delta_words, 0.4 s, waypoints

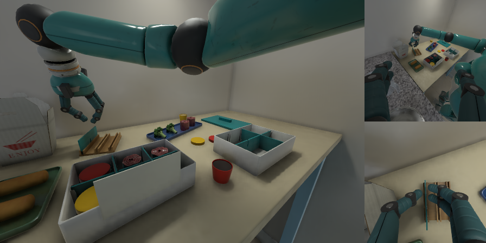R -302 107 393, -13 89 43, 96 1 27, 11, tips 0 -15 145, 12 13 146, -12 13 146. L -307 -190 -171, 23 44 87, 97 -9 -21, 126, tips 0 75 145, 12 -74 147, -12 -74 147. Base. Head -46 17. Camera 199, 0 30 96, 100 0 0

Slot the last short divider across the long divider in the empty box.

R down 44 tipaway 0 open 1t500500500i500500500m500500500 L right 0 B500500500
